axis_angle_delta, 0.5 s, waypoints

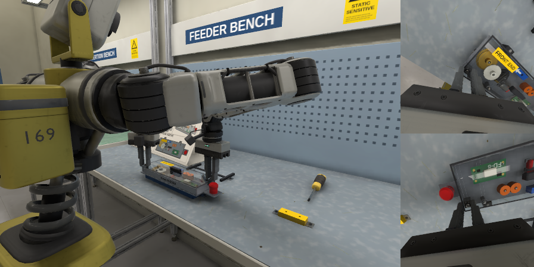R 380 -151 61, 0 0 -100, 15 99 0, 17. L 349 133 61, 0 0 -100, 31 -95 0, 17. Base. Camera -221 -506 343, 82 54 -20, 55 -83 0

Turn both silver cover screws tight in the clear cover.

right position: 0.1 0.1 -0.1; rotation: 0.00 0.00 1.00 53.6; gripper: 0.0
left position: 0.1 0.1 -0.1; rotation: 0.00 0.00 1.00 53.6; gripper: 0.0
base: 0.0 0.0 0.0
